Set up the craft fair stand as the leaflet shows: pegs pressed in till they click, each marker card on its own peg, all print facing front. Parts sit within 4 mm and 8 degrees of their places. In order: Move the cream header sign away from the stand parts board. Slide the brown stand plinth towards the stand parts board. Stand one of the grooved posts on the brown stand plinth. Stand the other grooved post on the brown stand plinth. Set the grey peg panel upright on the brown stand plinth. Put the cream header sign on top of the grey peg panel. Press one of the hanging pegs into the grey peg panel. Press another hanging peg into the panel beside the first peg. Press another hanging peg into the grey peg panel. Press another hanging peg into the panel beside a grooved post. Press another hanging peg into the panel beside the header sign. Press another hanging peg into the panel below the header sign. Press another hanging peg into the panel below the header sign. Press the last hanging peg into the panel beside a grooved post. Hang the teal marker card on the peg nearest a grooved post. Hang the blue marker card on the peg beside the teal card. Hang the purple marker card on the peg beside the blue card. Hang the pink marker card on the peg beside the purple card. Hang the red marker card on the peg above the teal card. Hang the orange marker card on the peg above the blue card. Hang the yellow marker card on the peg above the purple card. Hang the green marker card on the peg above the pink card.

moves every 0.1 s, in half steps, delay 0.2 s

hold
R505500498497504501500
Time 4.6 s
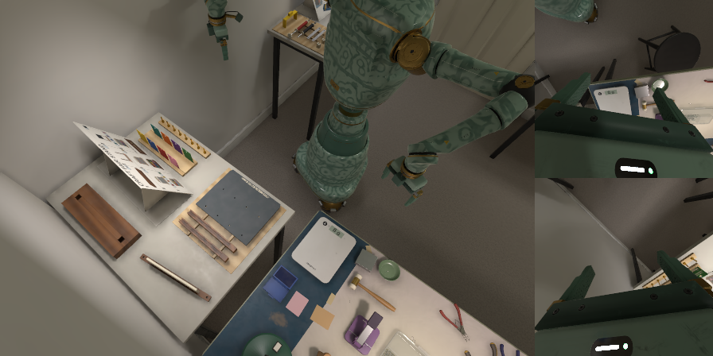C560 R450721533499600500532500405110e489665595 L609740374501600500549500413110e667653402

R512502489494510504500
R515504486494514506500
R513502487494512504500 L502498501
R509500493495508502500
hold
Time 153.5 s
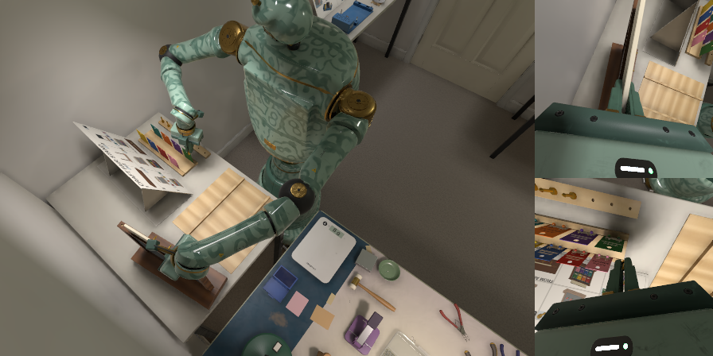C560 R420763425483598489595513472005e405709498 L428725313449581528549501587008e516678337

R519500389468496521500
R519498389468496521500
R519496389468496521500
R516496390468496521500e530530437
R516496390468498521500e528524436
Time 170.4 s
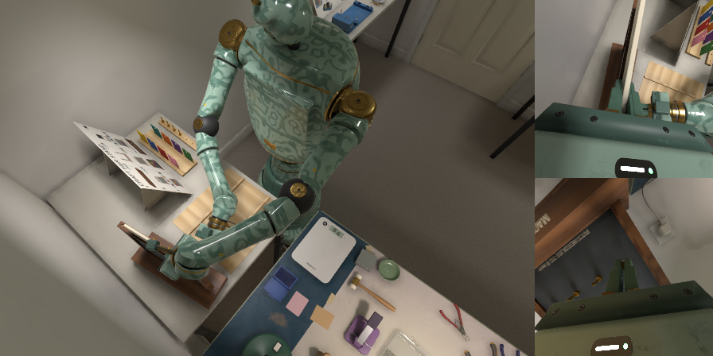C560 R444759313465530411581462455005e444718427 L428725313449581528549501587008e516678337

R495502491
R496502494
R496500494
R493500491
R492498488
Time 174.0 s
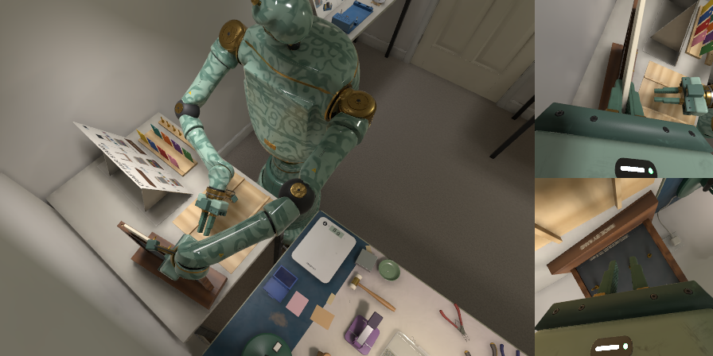C560 R441761348472554420579466449022e419721454 L428725313449581528549501587008e516678337

R461508603530496489500e446460571
R462508605530496489500e449454572
R462508605530496489500e456452573
R461508607530496489500e462450573
R462506605530496489500e468448573
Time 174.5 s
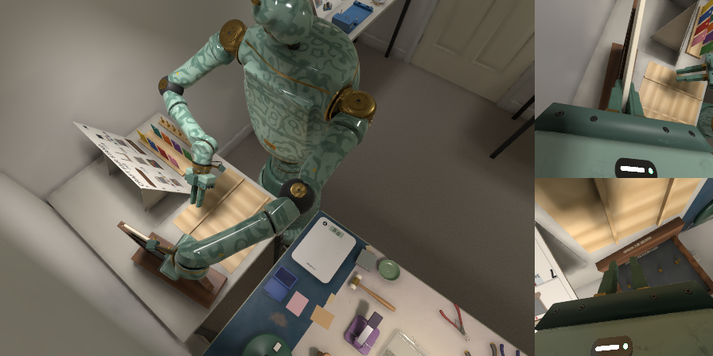C560 R431763376481575437579473445022e405710474 L428725313449581528549501587008e516678337

R462504605530496489500e475448572
R462506605530496489500e482448572
R464506606530496489500e487450570
R464504606530496489500
R464504606530496489500
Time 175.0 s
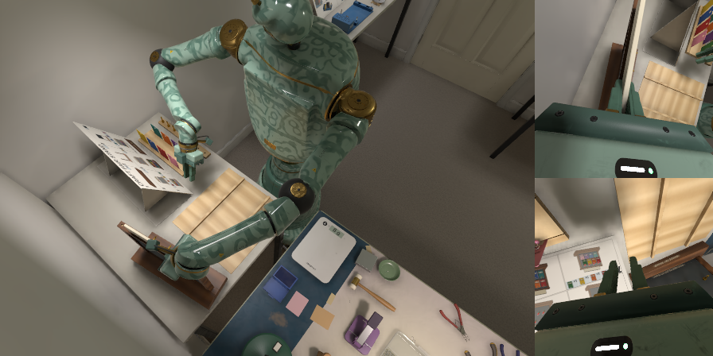C560 R420764408492592461579482442022e399697493 L428725313449581528549501587008e516678337

R462502605530498489500
R464502606530496489500
R463502608530496489500
R463502608529496488500
R461502607529496488500
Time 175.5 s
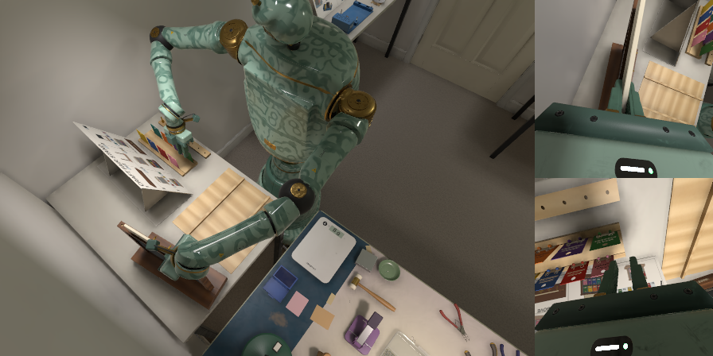C560 R411765434501599484580490441022e401687511 L428725313449581528549501587008e516678337

R461502607530496489500
R462500605530496489500
R463502602530496490500
R468522589527496492500
R474542569520498493500
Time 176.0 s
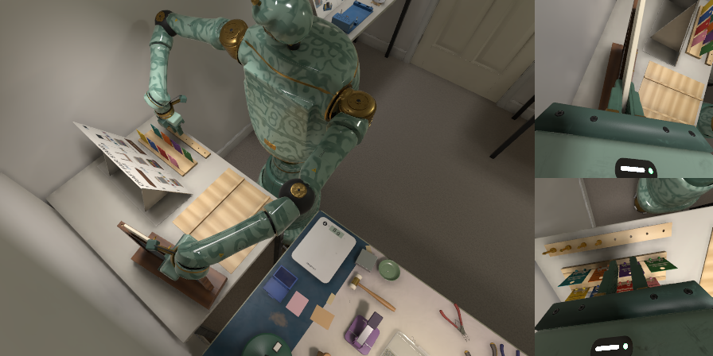C560 R401766463511599510582497443022e405681523 L428725313449581528549501587008e516678337

R485546537512500498500
R493538512
R497524501
R499514497
R499508497
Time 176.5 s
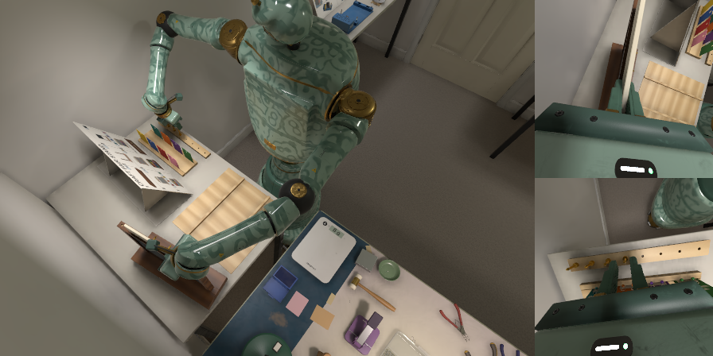C560 R398776472513597520582500443022e405684522 L428725313449581528549501587008e516678337

hold
R498502499
hold
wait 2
R499518497
R499536497502498501500
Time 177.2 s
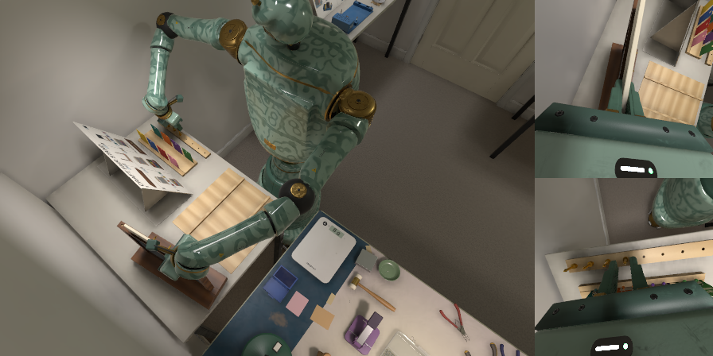C560 R397777472513597520582501443022e405684521 L428725313449581528549501587008e516678337

R498542499
R498536499
R498520499
hold
hold
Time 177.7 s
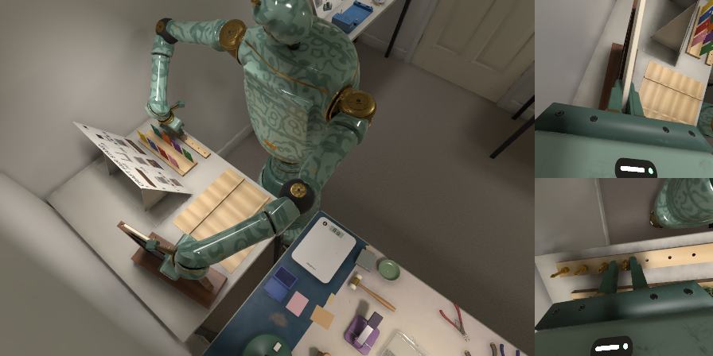C560 R398786472513597520583501444022e404688518 L428725313449581528549501587008e516678337

R498500499500500500478
hold
hold
hold
hold
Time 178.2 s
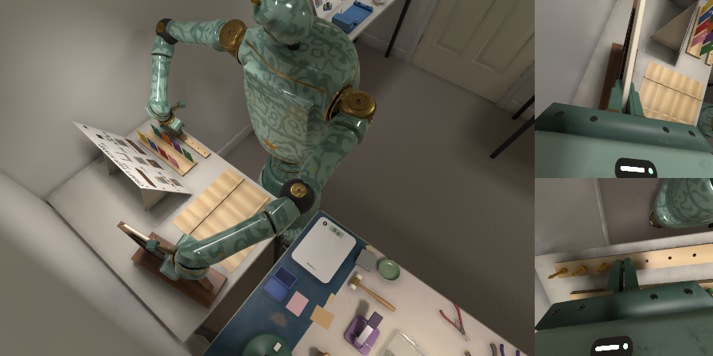C560 R398786472513597520583501444005e404688518 L428725313449581528549501587008e516678337

hold
R498498499
R499480497
R499458497500500500500
R499432497
R501414492498500499500
R505412467491500501500
R508422443483502506500
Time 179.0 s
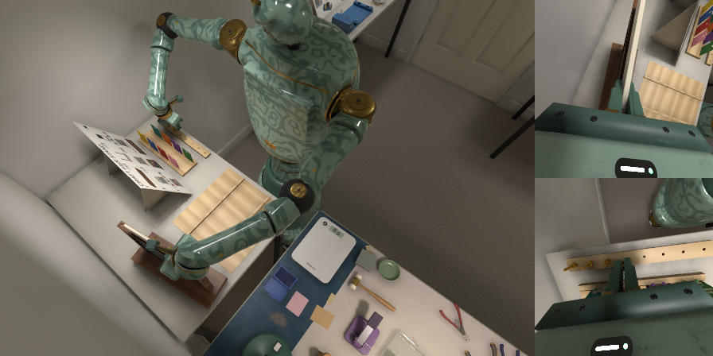C560 R397772472512597519583501444005e406682523 L428725313449581528549501587008e516678337

R511446418477502510500
R514466402471502514500
R513478393467502517500e486500477
R513482393465502516500
R513482393465502516500
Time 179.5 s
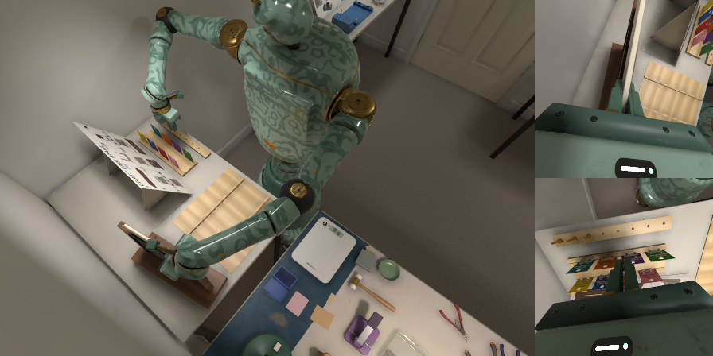C560 R401757448500600493582496443005e405680522 L428725313449581528549501587008e516678337

R512482395465502516500
R510480394465502518500
R509480392465502518500
R509478392465502516500
R507478393465500516500
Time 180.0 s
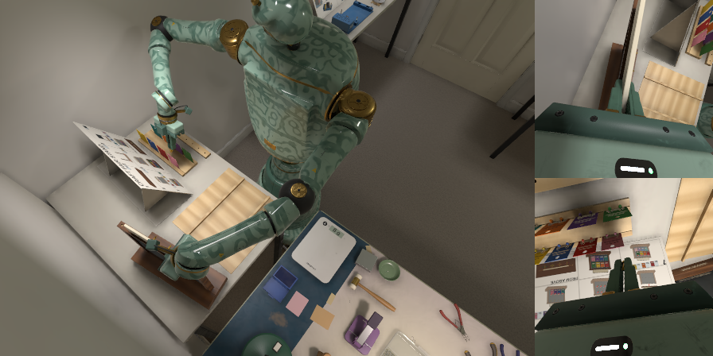C560 R405752420485592463582491443005e400684511 L428725313449581528549501587008e516678337

R505476392465500518500
R505474392465502518500
R505472392465502518500
R504474394465502516500
R500472392464502515500
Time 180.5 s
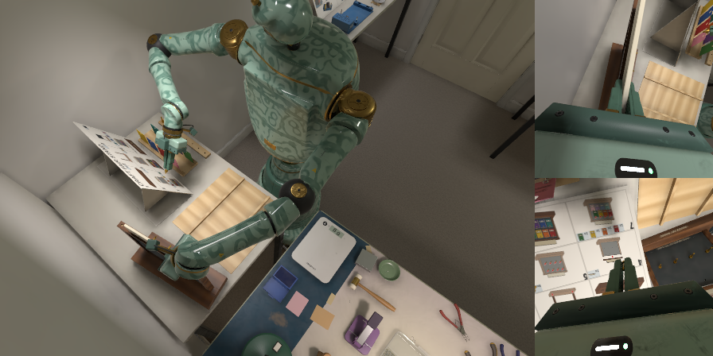C560 R406745395472575440583486445005e398693496 L428725313449581528549501587008e516678337

R500470392465502518500e509538435
R500470392465502518500
R500470392465502518500
R500470394465502518500
R499468396465502516500e528538430
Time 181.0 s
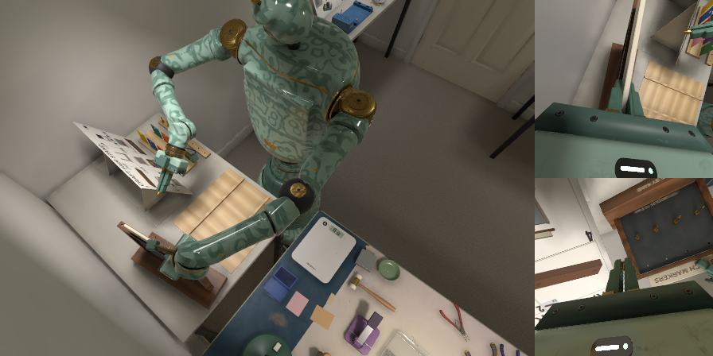C560 R407736364461544419584481449005e401704478 L428725313449581528549501587008e516678337

R493474400471500514500e527526429
R487482410478500511500e526516435
R483490435487500506500
R484496459
R488500476
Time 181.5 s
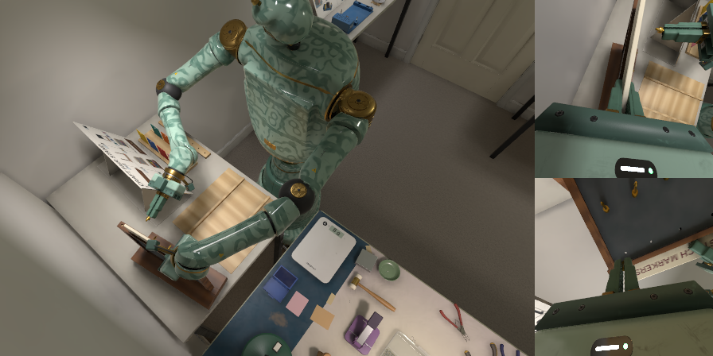C560 R405731343457524413585479452005e408710461 L428725313449581528549501587008e516678337

R491502485
R495502491
R498502495
hold
hold
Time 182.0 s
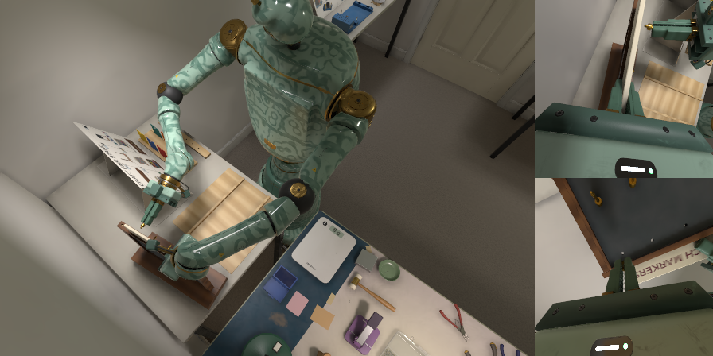C560 R403730339457523413585479452005e409709458 L428725313449581528549501587008e516678337

hold
hold
hold
R499504497
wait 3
R495510496499500502500
R495518491
R496518490499500502500
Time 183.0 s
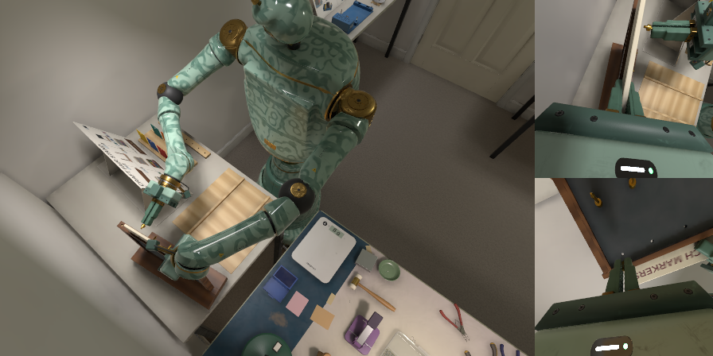C560 R403732339457523413586479453005e409710457 L428725313449581528549501587008e516678337

R494510489
R494506489
R494504489
R495502491
R495500491
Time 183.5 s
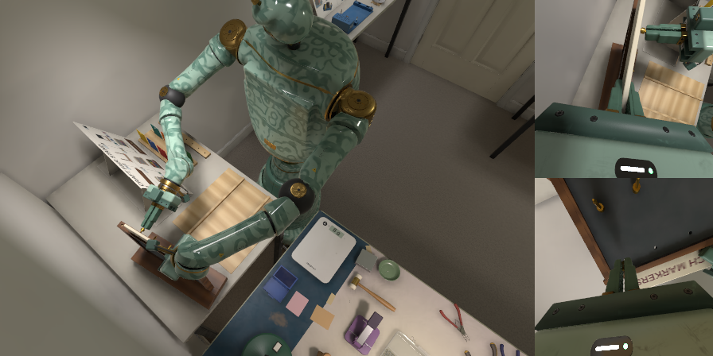C560 R402734337457522413586480453005e411711455 L428725313449581528549501587008e516678337

R497502492
R497504492
R497502492
R495500491
R494500489e498492488
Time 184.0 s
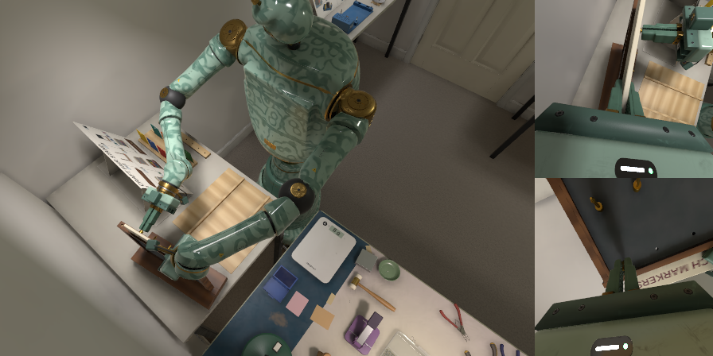C560 R401734335457522413586480453005e412711454 L428725313449581528549501587008e516678337

R491500485e499492487
R489500485e503494486
R490500483e505494487
R489500485
R490500487
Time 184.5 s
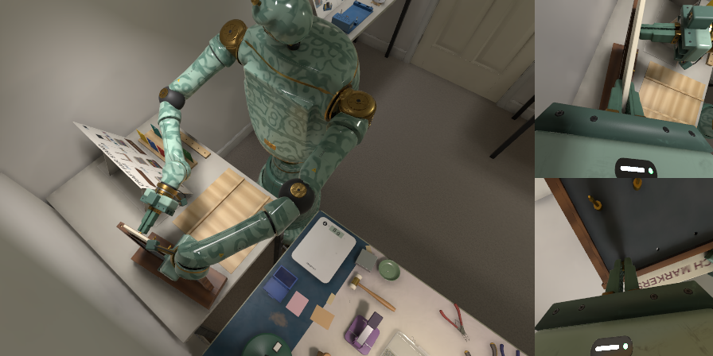C560 R400734333457523413586480453005e412710452 L428725312449581527548501587008e516678337

R492500488
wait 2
R490500487
hold
R494500493
R499500502
R502500505
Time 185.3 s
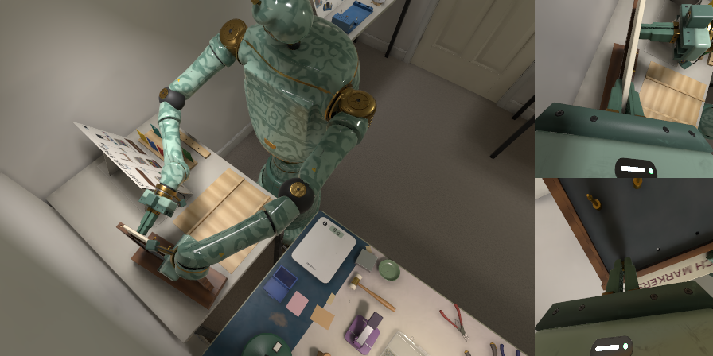C560 R400734333457523413586480453005e412709452 L428725312448581527548502588008e516678337

R504500506
R502500505
hold
hold
R502500501500500500517
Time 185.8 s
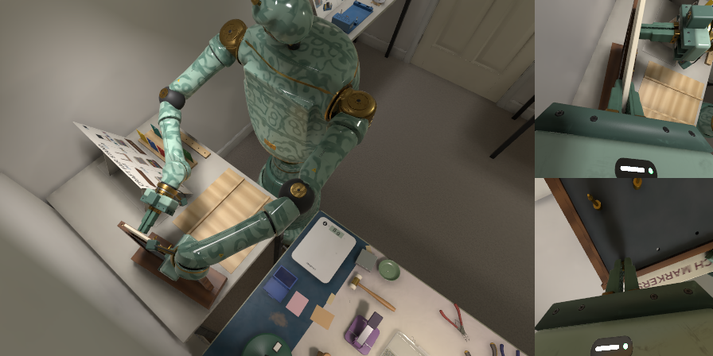C560 R400734334457522413586480453005e412710453 L428725313449581528549501587008e516678337

hold
hold
R498504499
hold
hold
R506502511
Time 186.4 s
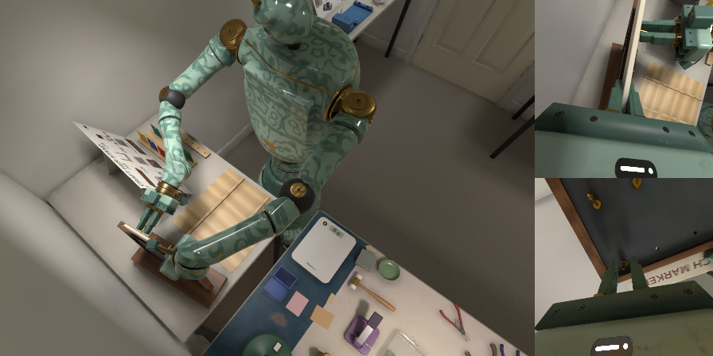C560 R401734334457522413586480453022e412710453 L428725313449581528549501587008e516678337

R521502534
R529504557503502499500e485510548
R530504575508502501500e479504556
R525508588517504500500e479498563
R517510597527508498500e477490562
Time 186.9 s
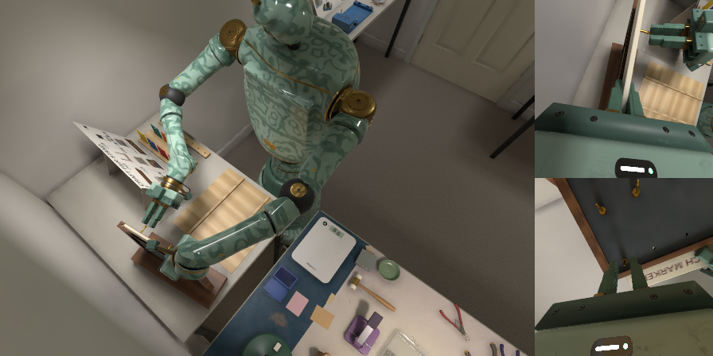C560 R405735344456524413585480452022e409712463 L428725313449581528549501587008e516678337

R512512604533508498500e478482560
R509514607536506497500e480478561
R501516608536506495500e482474562
R497520609538504492500e481468563
R491524607537502489500
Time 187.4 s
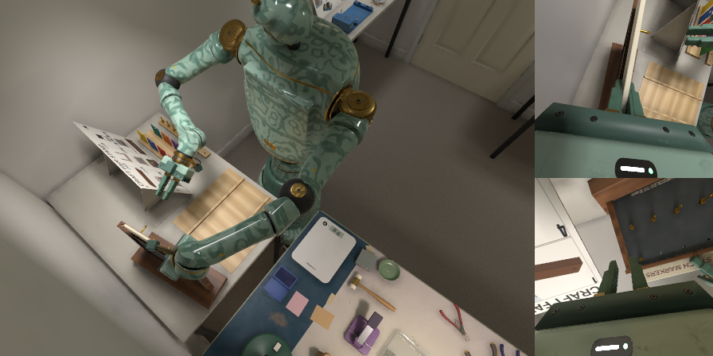C560 R409737371452545425582493444022e403707480 L428725313449581528549501587008e516678337

R488528605536502485500
R483530605535500482500
R481530605535498482500
R480530602533498481500
R478530601534498479500
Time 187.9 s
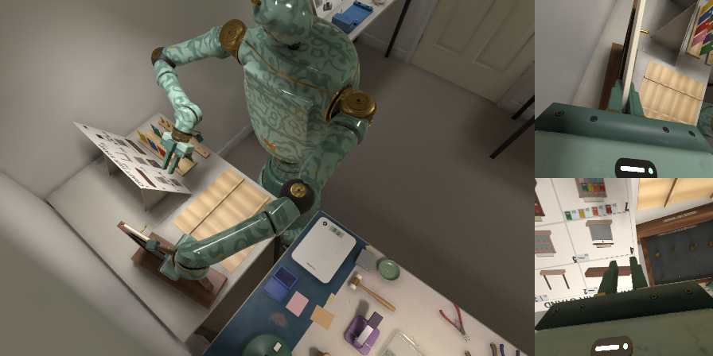C560 R406744400459572444582502443022e400697500 L428725313449581528549501587008e516678337

R479530599532498479500
R477530599532498479500
R477530601533496477500
R477530601533496477500
R477530601532498479500
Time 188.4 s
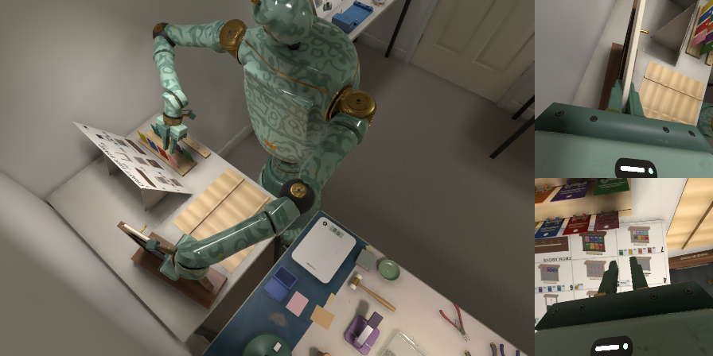C560 R401752428475591468584504446022e403686517 L428725313449581528549501587008e516678337

R477528599532498479500
R477526599532496479500
R477526601532496479500
R477526601532496479500
R477526599532496479500
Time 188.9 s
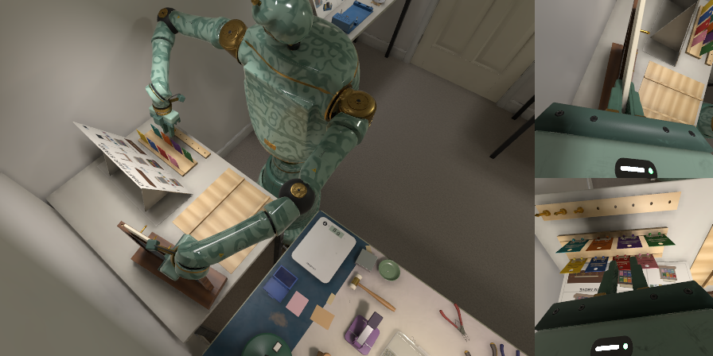C560 R395760455494600496587503451022e407680526 L428725313449581528549501587008e516678337

R479536589529498482500
R483552569523498486500
R487556542516498492500
R493546519
R497532503
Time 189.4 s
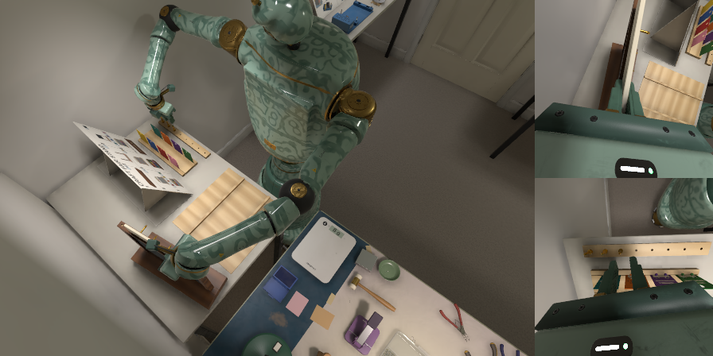C560 R390772478511597521589500454022e407682526 L428725313449581528549501587008e516678337

R498518499
R499510497
R499506497
hold
hold
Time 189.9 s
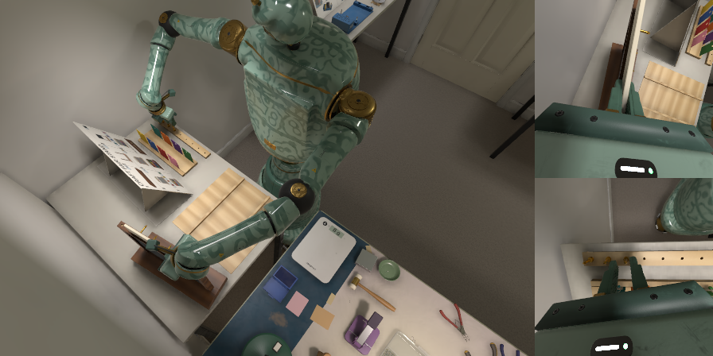C560 R390777479511597522589501454022e407685524 L428725313449581528549501587008e516678337

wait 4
R501498498
hold
hold
hold
R499518497
R501534498e493512484
R501540498e493512484
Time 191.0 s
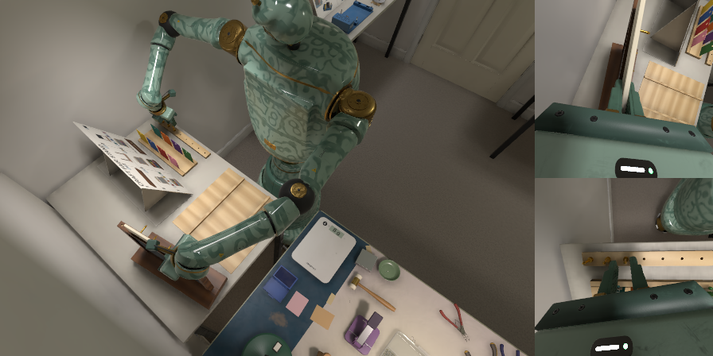C560 R390777479510597522589501454022e406685524 L428725313449581528549501587008e516678337

R499534497
R500522500
hold
R499500497
hold
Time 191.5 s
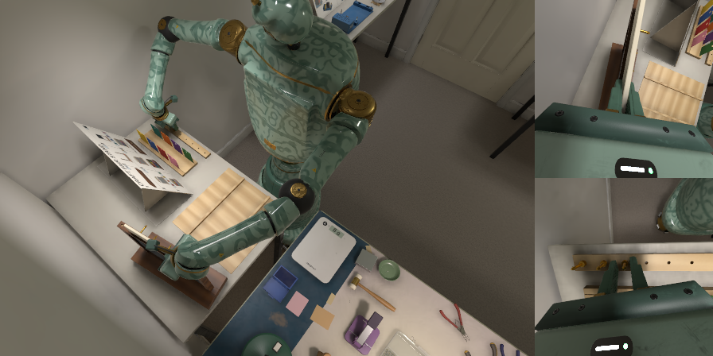C560 R390785479511597522589501454022e405688521 L428725313449581528549501587008e516678337

R499500497500500500478
hold
hold
hold
hold
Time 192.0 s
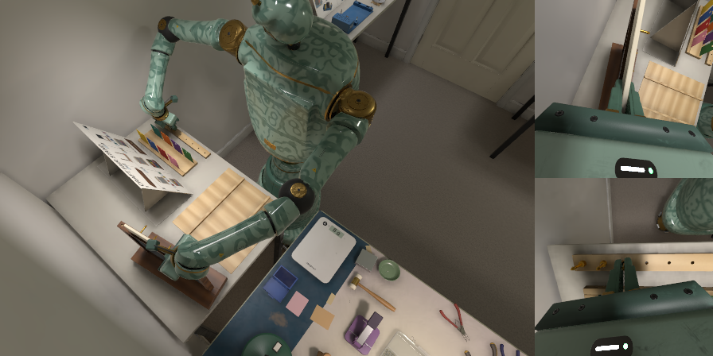C560 R390785479510597522589501454005e405688521 L428725313449581528549501587008e516678337

hold
R499496497
R499480497
R499458497
R499432497
R500414494498500499500
R508414471492500503500
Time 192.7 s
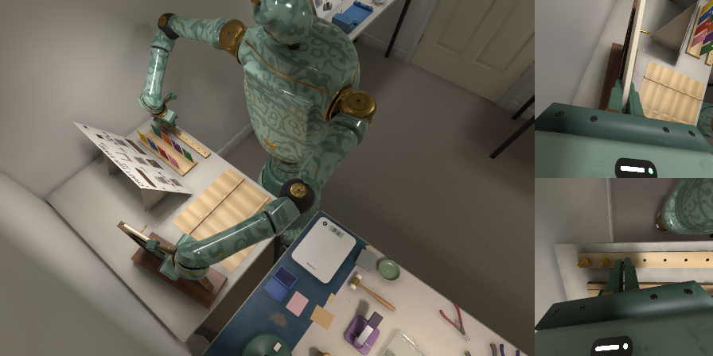C560 R390774478510597521589501454005e406684524 L428725313449581528549501587008e516678337

R517426442486500507500
R523450417480498513500
R527470401474498516500
R530482394471498518500
R533484392471498518500
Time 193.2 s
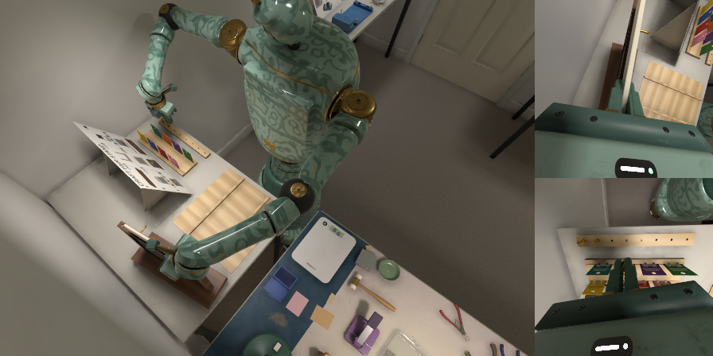C560 R395759462501600507589503454005e407680526 L428725313449581528549501587008e516678337

R533484392471496518500
R531484392470496520500
R529482391470498520500e480526453
R529482391471498518500e479526444
R526480392471496518500
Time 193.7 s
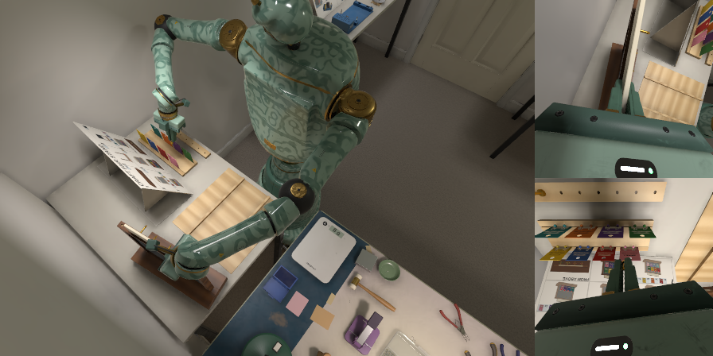C560 R404754434483596480589506455005e402686515 L428725313449581528549501587008e516678337

R525480391470496520500
R523480391468498520500
R521478390470498520500
R521476390470496520500
R519476389470496520500
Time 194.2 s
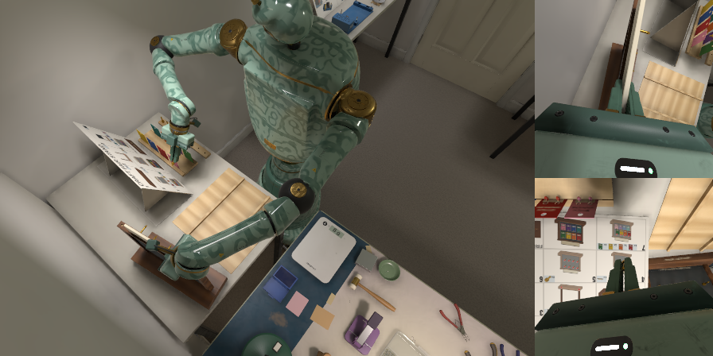C560 R411748402467581452589510455005e399696497 L428725313449581528549501587008e516678337

R516476390471498518500e509536419
R515474389471498518500e513532419
R515472389470496520500e519532421
R515474389470496520500e524530424
R515474389470498520500e529526423
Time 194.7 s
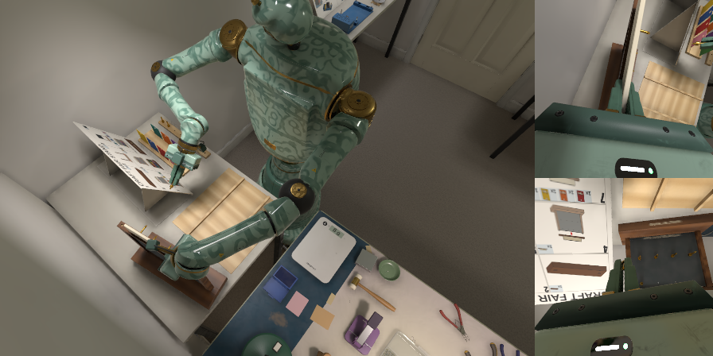C560 R416741376457561434588512454005e402706475 L428725313449581528549501587008e516678337

R514472391471498518500e533522425
R514472391471496518500e534516425
R512472395473496519500e534510425
R504476400476498516500e533502429
R494484409482498512500e532494437
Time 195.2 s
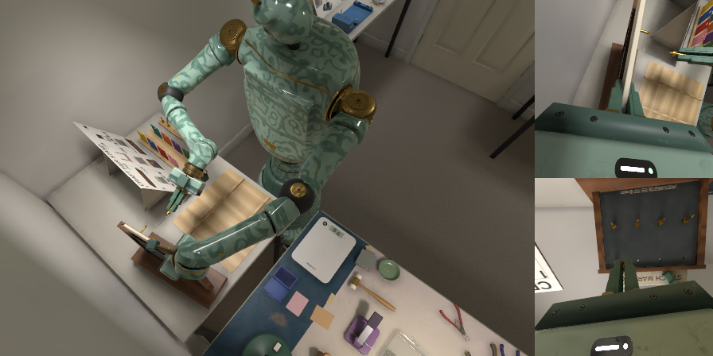C560 R420733347450534420587514452005e411711454 L428725313449581528549501587008e516678337

R486490434490498509500e522490455
R484498459e511490472
R486502477499500502500e504494484
R489502485e504494491
R493502491
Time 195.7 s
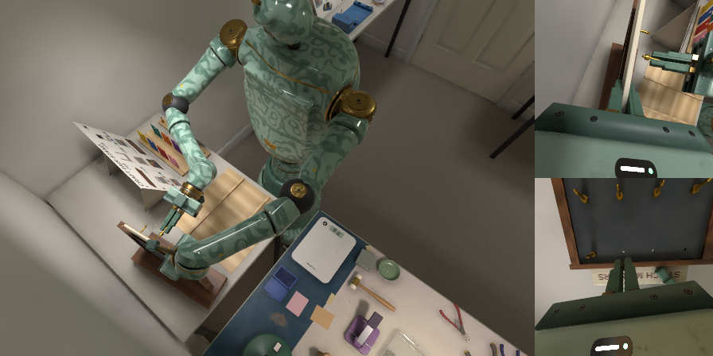C560 R419730332449523417586515451005e416709443 L428725313449581528549501587008e516678337

hold
hold
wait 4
R496504499
hold
hold
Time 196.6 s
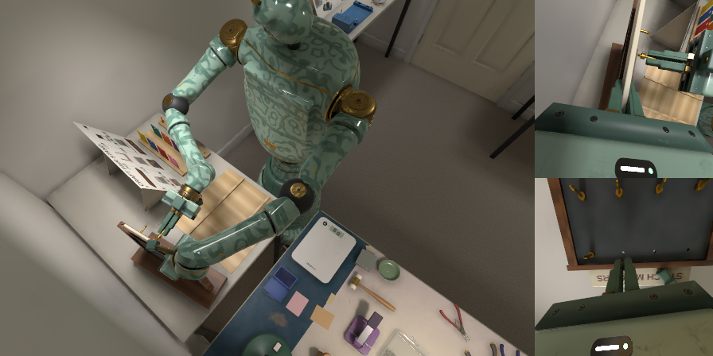C560 R418730331449523417586516451005e417708443 L428725313449581528549501587008e516678337

R499502497
hold
R499502497
R497510497499500497500
R494516493
R493516491
R493512491
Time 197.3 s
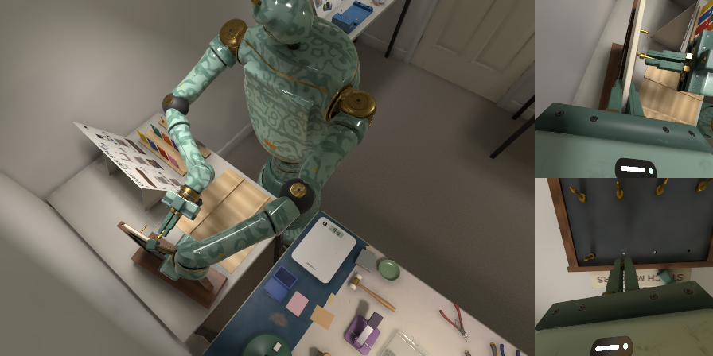C560 R417732330449523417586515451005e417709443 L428725313449581528549501587008e516678337

R493508491
R494504489
R494502489
R495502491
R496502494
